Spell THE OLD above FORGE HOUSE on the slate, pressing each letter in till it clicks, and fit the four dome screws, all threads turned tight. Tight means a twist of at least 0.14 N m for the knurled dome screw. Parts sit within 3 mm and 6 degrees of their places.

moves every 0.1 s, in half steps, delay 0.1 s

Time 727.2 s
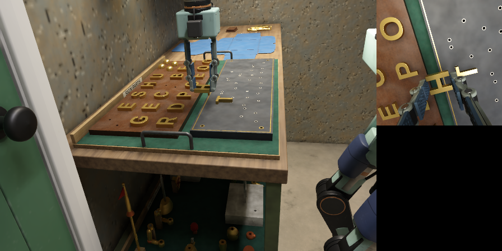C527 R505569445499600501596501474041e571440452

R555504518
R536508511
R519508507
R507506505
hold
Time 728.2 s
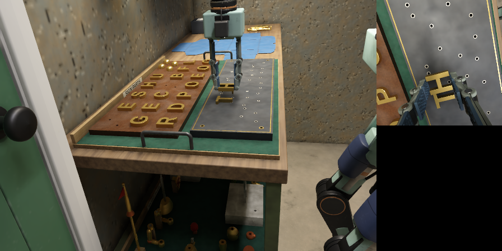C527 R519572450500600501596500473041e578436453

R500518500
R500514500
R500512500
hold
hold
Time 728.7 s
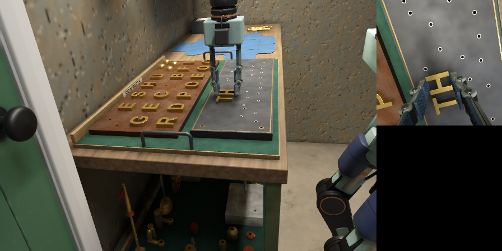C527 R519576450500600501596500474041e575438454

R500504500500500500511
hold
hold
hold
R500496500
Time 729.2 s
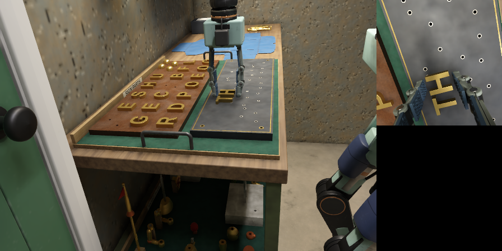C527 R519576450500600501596500474052e575439454

R500482500
R500470500500498500500
R500478500
hold
hold
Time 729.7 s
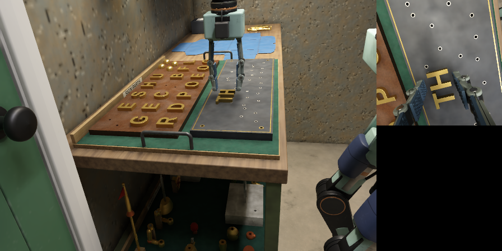C527 R519572450500600501597500474052e577436453

R500500500500500500478
hold
hold
hold
hold
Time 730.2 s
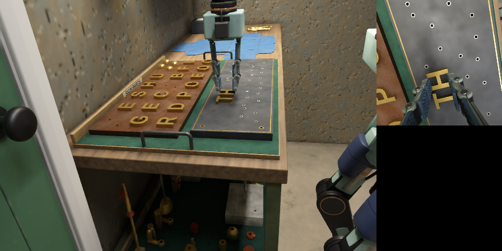C527 R519572450500600501597500474030e577436453

hold
R500502500
R500512500
R500524500
R500528500
R500528500
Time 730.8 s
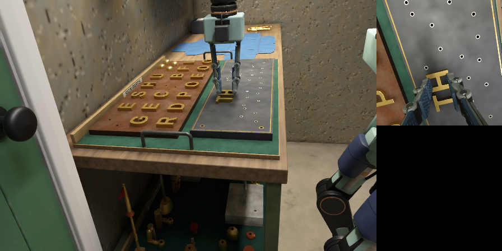C527 R519574450500600501597501474030e576437454

R500526500
R500520500
hold
hold
R498504499
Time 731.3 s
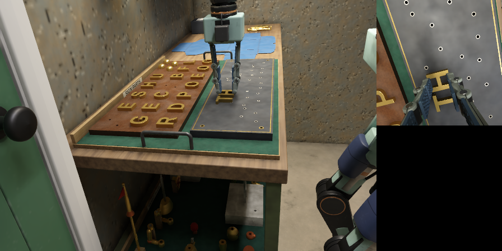C527 R519574450500600501597500474031e576438454

R490490499500500500505
R469478497
R446474496500500500507
R422484493
R409496493500500500505
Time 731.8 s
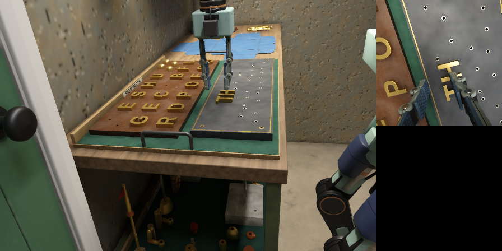C527 R511570449500600500597500474041e575438454

R405500493
R405502493499502502505e445550506
R405502493e446554504
R405502493501500503504e444554495
R405500492
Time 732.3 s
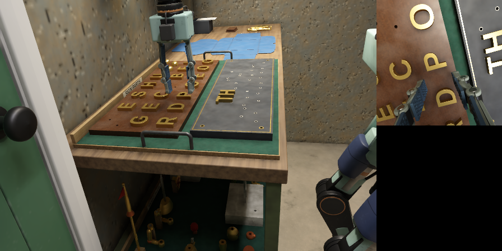C527 R485570447500600500596500474052e559451455

R405500492
R403502493
R405502493
R415502495
R431502497
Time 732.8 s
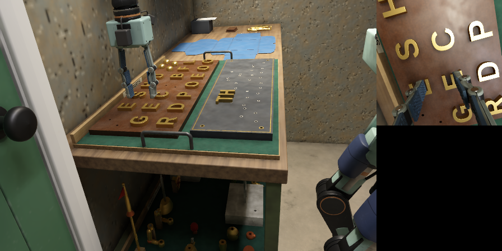C527 R459570445500600500597500474055e543470450

R452504498
R468508499
R483506500
R494504500
hold
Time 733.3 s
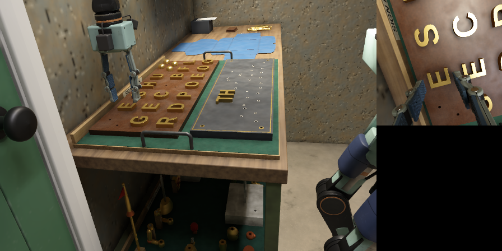C527 R450571444500600500597500474055e536484444

hold
hold
R500514500
R501526503
R501528503
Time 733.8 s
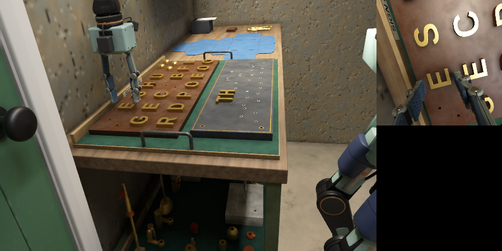C527 R450573444499600500597501474055e536484444

R500518500
R501508498
hold
hold
R499498502500500500496
hold
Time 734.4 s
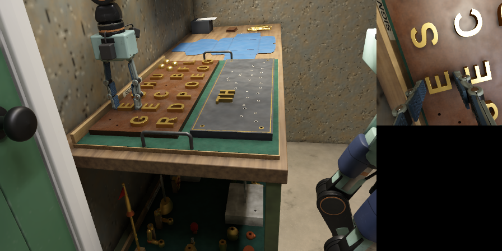C527 R450577445499600500597501474055e536486444

hold
R498502499500500500478
hold
R501500498
hold
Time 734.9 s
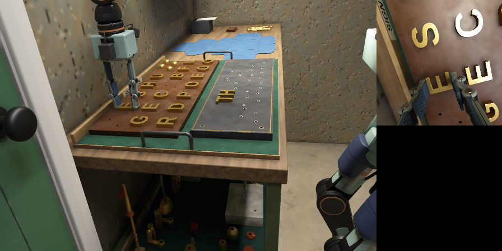C527 R450577445499600500597501474042e535486444

R500498500
R499490502
R502480501
R514464503
R531458507
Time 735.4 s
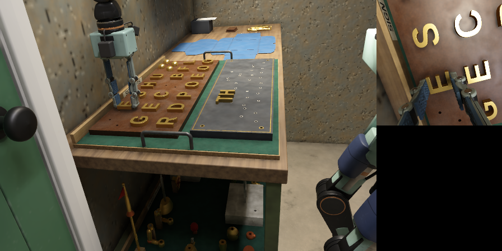C527 R450575445499600501597501474041e536485444

R561468513
R591486520
R607496521
R609498522e567426539
R609500522e567434532
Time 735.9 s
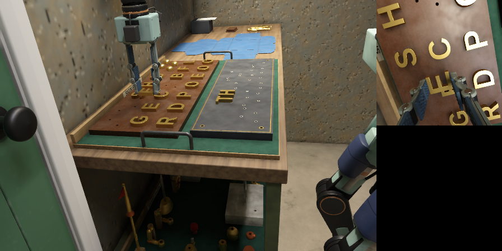C527 R468568449498600501596502474041e549462452

R611500523
R609500522
R607500521
R606500523
R603500522
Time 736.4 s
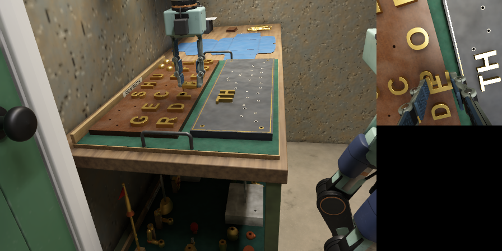C527 R498569455498600501596502474041e568445458

R591502518
R573502516
R553506513
R533508508
R516508504
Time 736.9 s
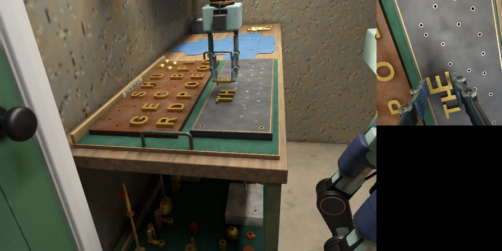C527 R520569460499600500596501474041e581436458

R504504501
hold
hold
R500508500
R500518500
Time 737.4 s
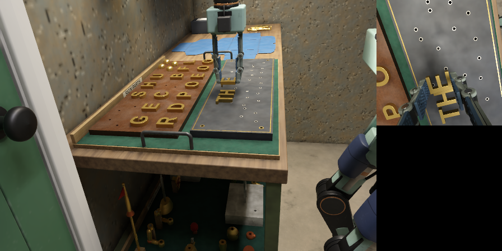C527 R522570460499600501596501474041e582436458

R501522498
R499518497
R500514500
R500512500
R500508500
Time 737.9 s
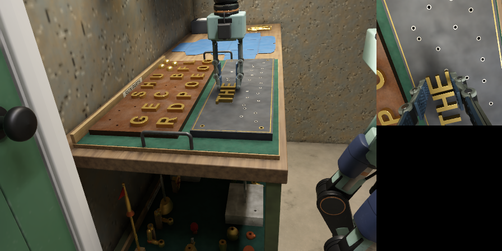C527 R522575460500600501597501474041e579438459

hold
hold
R500504500498500499511
hold
hold
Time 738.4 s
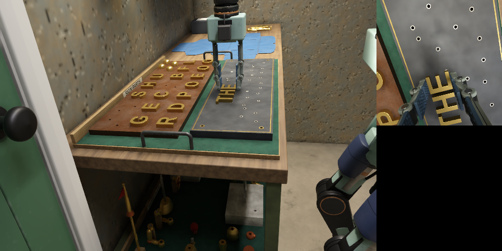C527 R522576460500600500596500474041e579439460

hold
R500490500
R499474502
R500470500500500500478
hold
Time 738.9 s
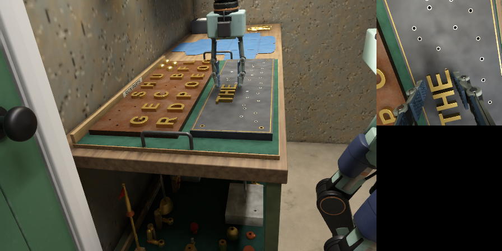C527 R522574460500600500597500474052e580438459

R500498500
hold
hold
hold
hold
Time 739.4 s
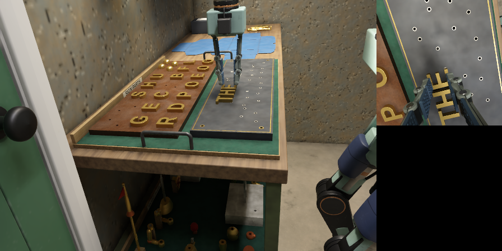C527 R522572460500600500596500474030e581437459

hold
R500506500
R500518500
R500526500
R500528500
R500526500
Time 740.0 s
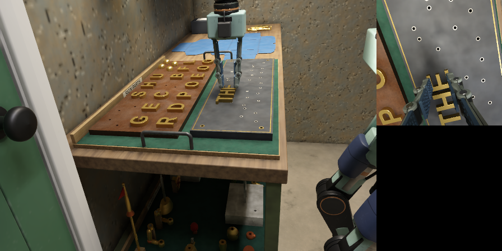C527 R522574460499600500597501474030e580438459

R500520500
R500518500
hold
R500518500500500500500
hold
hold
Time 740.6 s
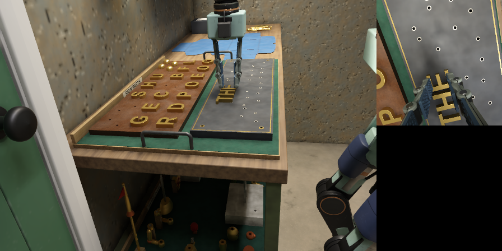C527 R522574460500600500597500474030e579438459

R499502502500500500503
R497488509500500500506
R491478531
R486476552500500500506
R480486574
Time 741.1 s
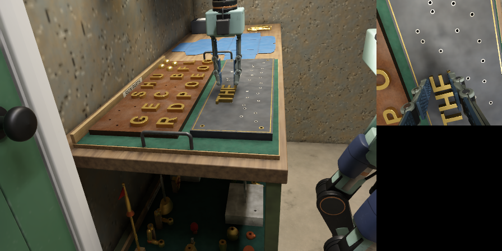C527 R521572463500600500597500474036e581438460

R476496585500500500506
R476500591
R474502591499500502506
R474502591
R475502593
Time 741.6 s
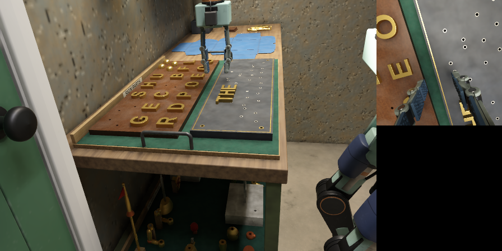C527 R515570483500600500597500474050e581444470

R474502591
R474502591
R478504579502500501500
R481504565
R486506544
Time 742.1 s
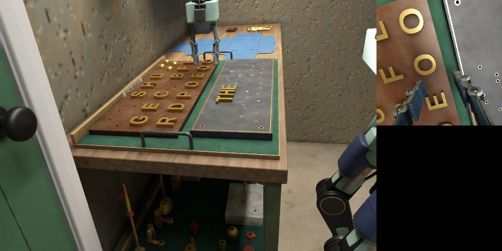C527 R508570510500600499597500474054e578456481

R492508527
R497506514
R498504506
hold
hold
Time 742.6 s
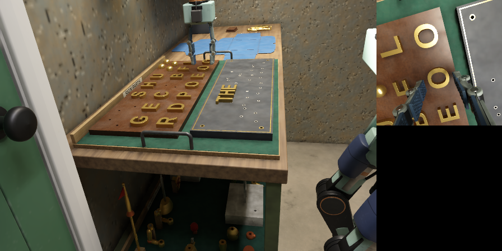C527 R506572517500600500597500474054e576460483

hold
R500514500
R497528501
R497528501
R498520499
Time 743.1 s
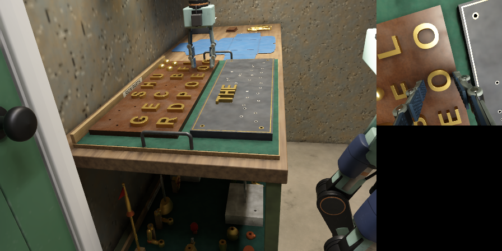C527 R506576517500600500597500474054e575462484

hold
hold
R500500500
R500500500500500500497
hold
R500500500500500500477
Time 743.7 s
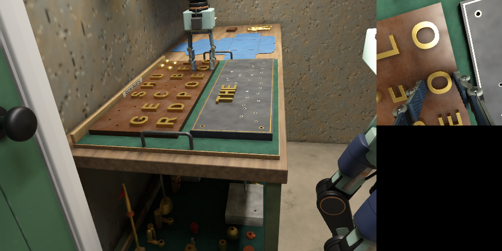C527 R506577517500600500597501474052e575463484

hold
hold
hold
hold
hold
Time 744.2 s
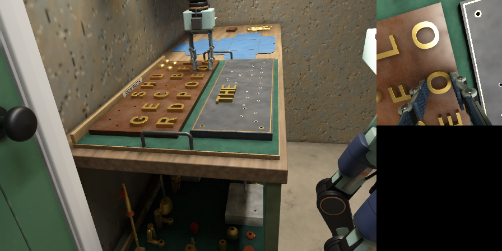C527 R506577517500600500597501474042e575463484

R500496500
R500488500
R504474495
R507460486
R519460464e525460483
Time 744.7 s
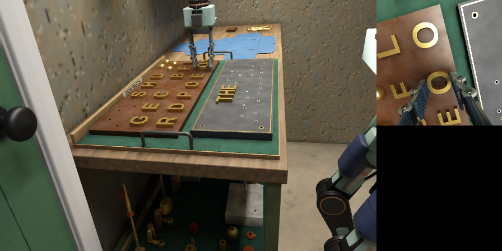C527 R506573516499600500597501474042e575461484

R533476437
R543490422
R544496412
R546498412
R546500412
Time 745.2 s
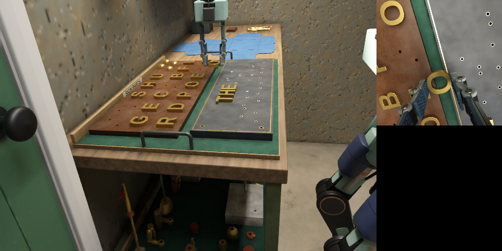C527 R516569497499600501597501474042e583448476

R542500417
R536500430
R528502446
R519506464
R511508481
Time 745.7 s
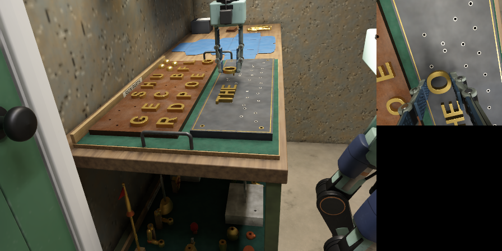C527 R526569479499600501597501474042e587438465

R505506493
hold
hold
hold
R498508499
R497518501500498500500
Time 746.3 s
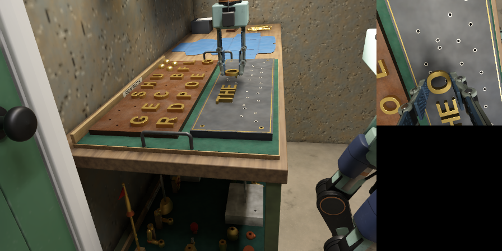C527 R527570477499600500597501474042e587438465

R497520501
R500518500
R502514501
R500512500
R500508500
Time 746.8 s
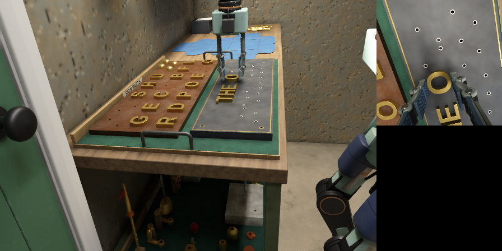C527 R526575477500600500597500475042e584440467

hold
hold
R500500500500500500510
hold
hold
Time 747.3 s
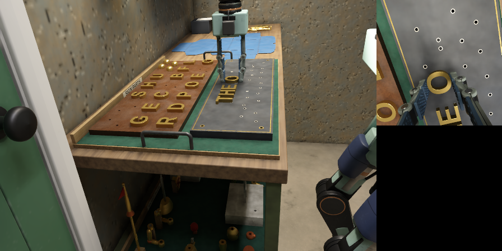C527 R526576477499600500597501475042e584440467

hold
R500492500
R499474502
R499470502500502500478
hold
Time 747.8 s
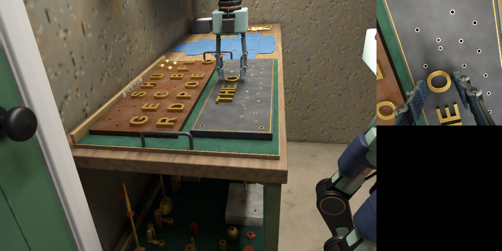C527 R526574477499600500597501475052e585439466

R500498500
hold
hold
hold
R500508500
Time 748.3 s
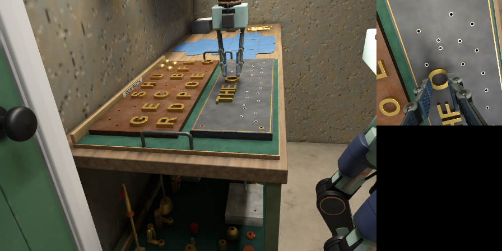C527 R526572477499600500597501474030e586438465

R500520500
R500526500
R500526500
R500526500
R500520500500500500500
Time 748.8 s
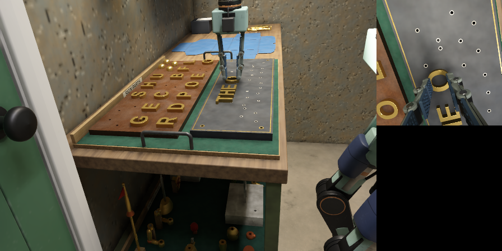C527 R526574477500600500597500474030e584440466

R500518500
R500516500
hold
hold
R499502504500500500503
R494488511500500500506
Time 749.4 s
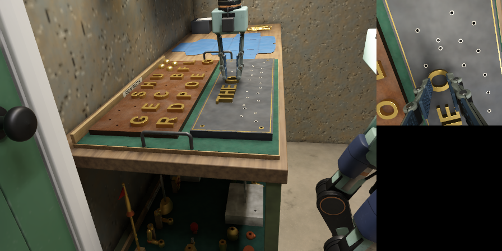C527 R526574477500600500597500474030e584440466

R485478531
R475474551499500502504
R464486572
R457498584500500500505
R456502588
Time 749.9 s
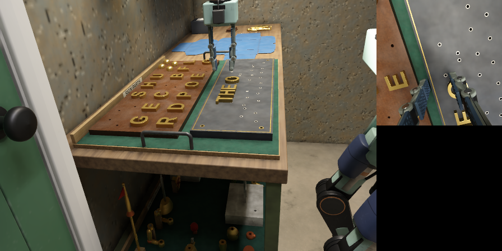C527 R520570490500600500597500474042e585442470

R456502588502500501505
R454502588
R454502586501500503505
R456502586
R456502588
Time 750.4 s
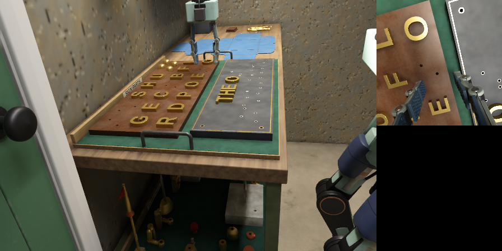C527 R507570514500600500597500474056e578456481

R454504588
R454502586
R460502577
R467504563
R476506544
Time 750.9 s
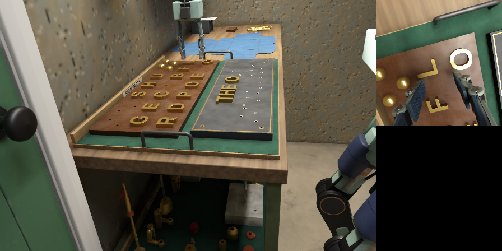C527 R496571536500600499597500475056e568478488

R485508529
R493506514
hold
hold
hold
